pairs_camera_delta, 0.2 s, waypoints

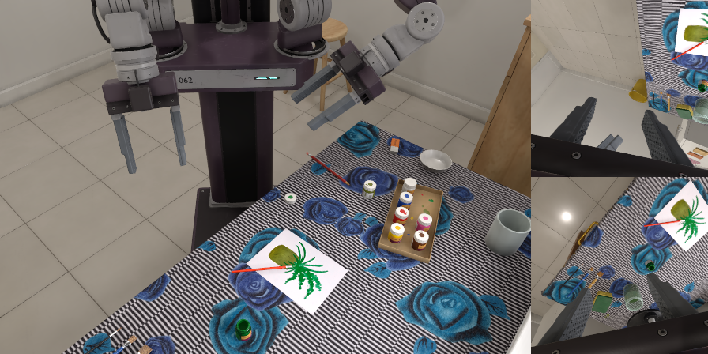R -188 -28 741, 10 91 41, 98 -16 14, 75. L 81 -133 849, -79 55 27, 40 79 -46, 64. Camera 803, 0 -73 -68

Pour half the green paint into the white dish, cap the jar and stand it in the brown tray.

R: position x=+37 y=+37 z=-12 rotation rx=-5.0 ry=-0.8 rz=-2.1 grip=-6 | L: position x=-42 y=-1 z=-20 rotation rx=-14.4 ry=-1.8 rz=+7.9 grip=-7
